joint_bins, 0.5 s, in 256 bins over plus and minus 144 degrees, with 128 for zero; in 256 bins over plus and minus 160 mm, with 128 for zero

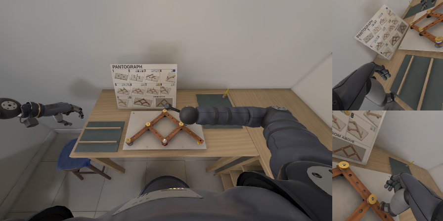R joints 57 43 -84 125 27 -107 113, 444 -184 95, 0 0 -100, 80 -61 0, 38, tips 15 20 124, 24 74 125, 7 73 125, -10 41 66, -22 39 59. L joints 100 80 -118 95 116 -41 -43, 502 413 151, 0 0 -100, -74 68 0, 41, tips 15 -19 124, 24 -75 125, 6 -75 125, -10 -40 65, -21 -39 59. Torso joints 737. Base. Head -9 53. Camera 124 -11 640, 60 -9 -80, -15 -99 0

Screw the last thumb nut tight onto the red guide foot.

128 145 127 132 127 151 110 101 128 128 128 128 128 128 128 128 128 128 128 128 128 128 128 128 128 128 128 128 128 128 110 128 128 128 128 128 128 128 128 128 128 128 128 128 128 128 128 128 128 128 128 128
